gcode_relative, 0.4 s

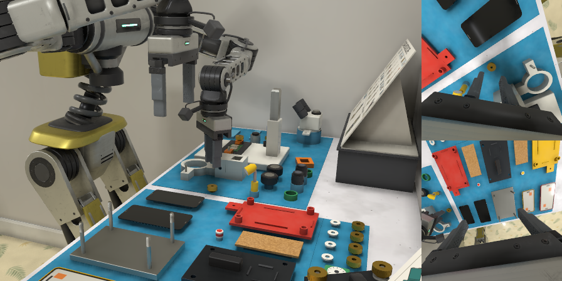R 380 -300 1037, 0 0 -100, 0 -100 0, 110. L 350 -17 828, 0 1 -100, -71 71 1, 35. Base. Camera 723 -1021 1211, -34 89 -30, 93 36 1

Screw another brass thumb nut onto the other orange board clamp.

T2 G91 G1 X-0.1 Y-1.7 Z-36.4 A-0.1 B0.0 C0.5 S34.5
